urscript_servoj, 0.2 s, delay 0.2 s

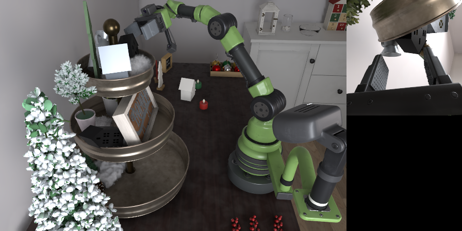R joints 40 39 54 -57 -125 144, 380 -92 1206, 48 86 -18, -82 51 26, 61. Camera 204 700 1468, 8 -82 -57, -100 -9 -1
servoj([0.6931, 0.6796, 0.9366, -0.9994, -2.1748, 2.5219])
rq_move(91)

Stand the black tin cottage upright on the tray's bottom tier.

servoj([0.6449, 0.7989, 0.6992, -0.8351, -2.3713, 2.6693])
